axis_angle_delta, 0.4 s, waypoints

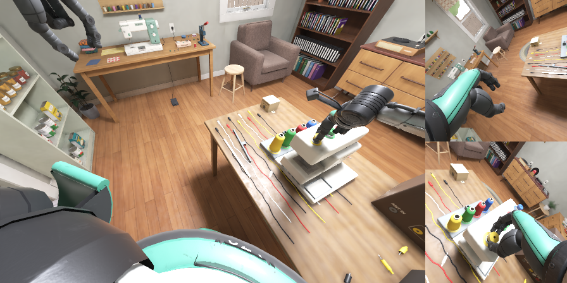R 537 -210 264, 0 2 -100, 92 -39 -1, 21, tips 16 26 124, 24 62 125, 7 62 126, -10 43 56, -22 41 51. L 318 398 548, 13 0 -99, -99 0 -13, 40, tips 15 -19 125, 24 -74 126, 6 -74 125, -10 -40 66, -21 -40 59. Base. Head 20 48. Camera 93 27 645, 59 23 -77, 34 -94 -2

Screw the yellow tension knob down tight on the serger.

right position: -0.2 -0.1 0.0; rotation: -0.02 0.01 -1.00 31.1; gripper: 0.6; thumb: 0.1 1.0 -0.2; index: -0.2 -0.5 -0.2; middle: 0.0 -0.6 -0.2; ring: 0.0 0.0 0.0; little: 0.1 -0.1 0.1
left position: -0.1 0.0 0.0; gripper: 4.1; thumb: 0.0 0.0 0.0; index: 0.0 -0.1 0.0; middle: 0.0 0.0 0.0; ring: 0.0 0.0 0.0; little: 0.0 0.0 0.0
base: 0.0 0.0 0.1
head: -0.3 -0.1
